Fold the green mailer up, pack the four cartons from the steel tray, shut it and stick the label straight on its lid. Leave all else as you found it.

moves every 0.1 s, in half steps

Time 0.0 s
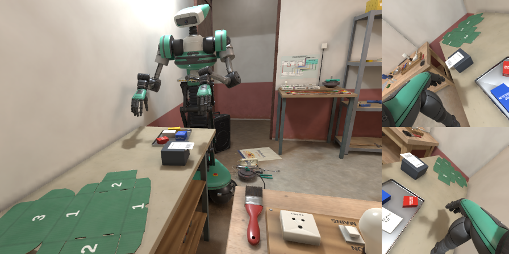C519 R423574553500600500483500401096t515488623i521606624m504606625r487607622l472604602e424547666 L510570527501600500518500598096t515512623i521394624m504394625r487393622l472396602e569541621

R501500504 L502500506
L523498497499484498500
L556484495499458498500
R501502504 L583476497497438500500
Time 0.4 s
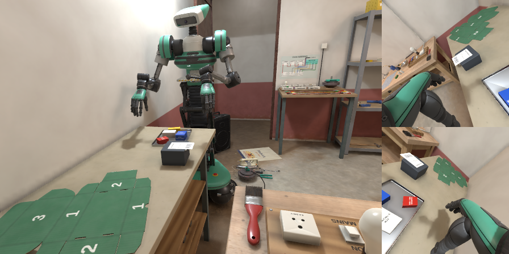C519 R423574553500600500483500401096t515488623i521606624m504606625r487607622l472604602e424547665 L517568526501600499500501600096t515512623i521394624m504394625r487393622l472396602e569541621

L592472498496432498500
L592472498496432498500
L592470498498432497500
L592472498498430497500
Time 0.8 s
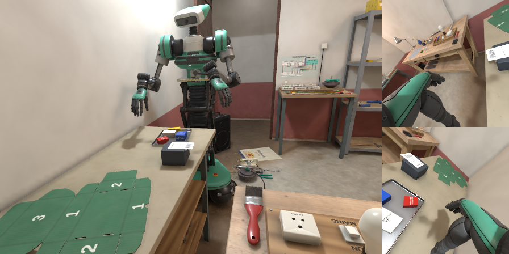C519 R423574553500600500483500401096t515488623i521606624m504606625r487607622l472604602e424547666 L535562525503600498454504589096t515512623i521394624m504394625r487393622l472396602e570542622

L590472496496430495500
L590470496495432496500
L590464496496432498500
L568470501496448498500
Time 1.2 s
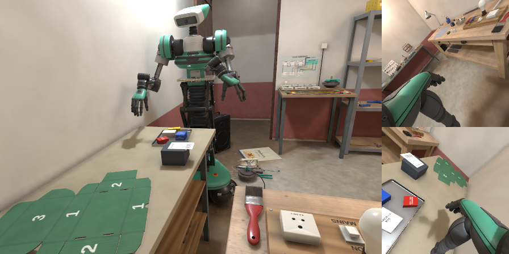C519 R423574553500600500483500401096t515488623i521606624m504606625r487607622l472604602e424547666 L554556523506600498419506558096t515512623i521394624m504394625r487393622l472396602e568540619

L534480502496474498500
hold
hold
hold
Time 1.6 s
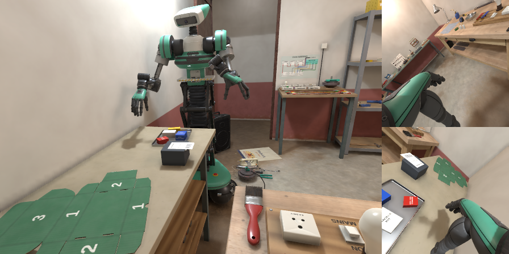C519 R423574553500600500483500401096t515488623i521606624m504606625r487607622l472604602e424547666 L556555524507600497416507553096t515512623i521394624m504394625r487393622l472396602e567539617

B501501501
B506504508
B513510519
B521516530
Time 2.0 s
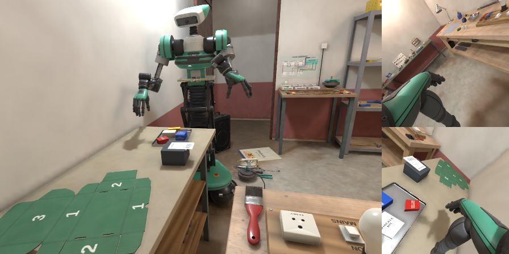C519 R428574549501600499486499401096t515488623i521606624m504606625r487607622l472604602e425547661 L562553523507600496414508550096t515512623i521394624m504394625r487393622l472396602e570538616

L507512492 B526520537
L506518485504500502500 B527522537
R497510477 B524522531
R500512477 L502516476 B520514526
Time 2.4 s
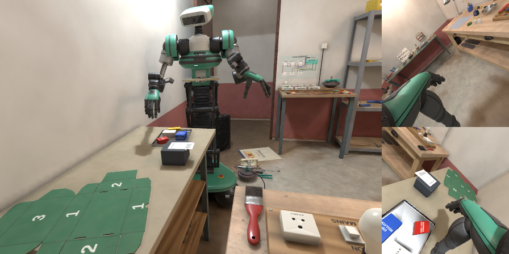C519 R447573533500600499495499400096t515488623i521606624m504606625r487607622l472604602e435546637 L582554519506600497410507543096t515512623i521394624m504394625r487393622l472396602e580536607

B512504515
hold
B501497502
L492488516 B501499503
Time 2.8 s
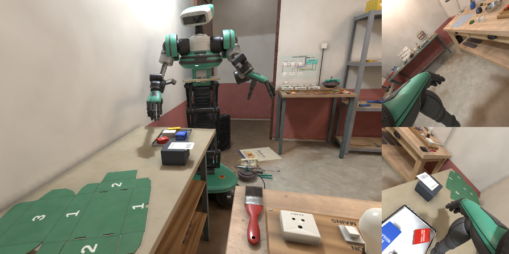C519 R450574526501600500498500400096t515488623i521606624m504606625r487607622l472604602e437545631 L586555516507600498409507540096t515512623i521394624m504394625r487393622l472396602e582535605

B502501504
B504503505
B506504506
B506504507
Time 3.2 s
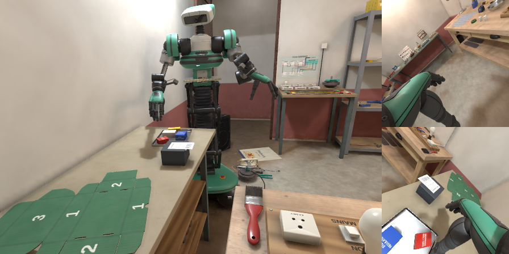C519 R455575523500600500499500400096t515488623i521606624m504606625r487607622l472604602e438545629 L590556514506600498408507539096t515512623i521394624m504394625r487393622l472396602e584535605

B506504508
B506504509
B506504509
B507505510
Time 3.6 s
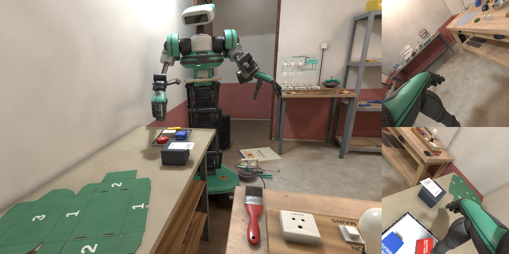C519 R459574520500600500501500400096t515488623i521606624m504606625r487607622l472604602e440545625 L595555515507600498407507537096t515512623i521394624m504394625r487393622l472396602e586535604

B508506511
B509506512
B509506512
B509507512
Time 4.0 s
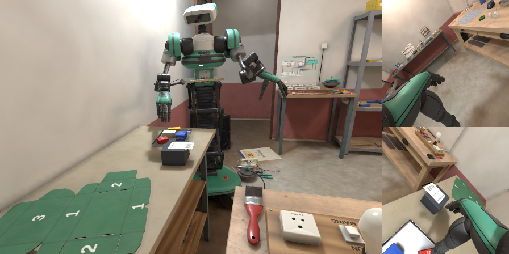C519 R466575514500600500505500400096t515488623i521606624m504606625r487607622l472604602e444545619 L602556513507600499406507534096t515512623i521394624m504394625r487393622l472396602e590535603

B509507512
B509507513
B510506513
B510507513
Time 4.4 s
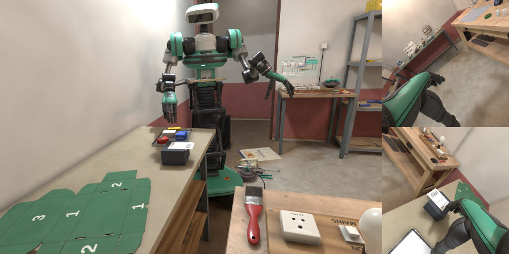C519 R474574508500600500508500400096t515488623i521606624m504606625r487607622l472604602e448545612 L610556513507600499405507530096t515512623i521394624m504394625r487393622l472396602e595535602

B509507513
B509507513
B509506513
B509506512
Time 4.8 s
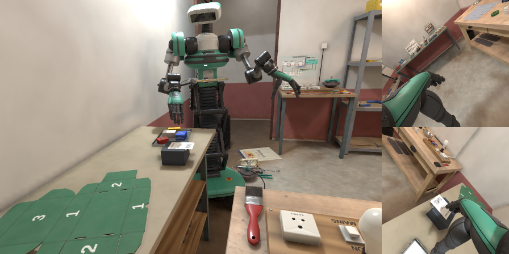C519 R481574504500600500512500401096t515488623i521606624m504606625r487607622l472604602e452545606 L617556513507600499404507527096t515512623i521394624m504394625r487393622l472396602e600535601

B508506511
B508506511
B508505511
B507505510
